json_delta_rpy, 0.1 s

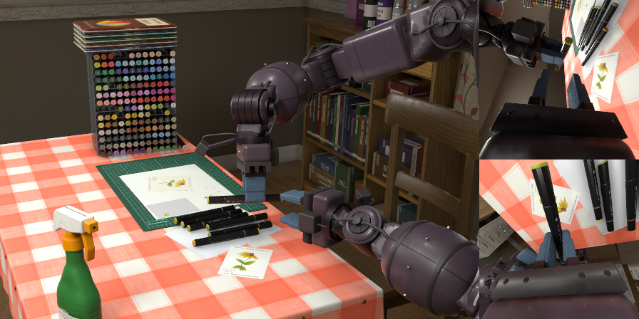R 490 -355 124, 8 22 -97, -29 -93 -23, 15. L 462 -257 132, 31 -95 -7, 3 8 -100, 34. Camera 1038 695 622, -41 -85 -34, -90 44 1

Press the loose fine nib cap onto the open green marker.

{"right": {"position": {"x": -16.7, "y": -13.8, "z": -7.4}, "rotation": {"roll": -1.6, "pitch": 0.2, "yaw": 2.2}, "grip": 0.00}, "left": {"position": {"x": -0.1, "y": -0.1, "z": 0.0}}}
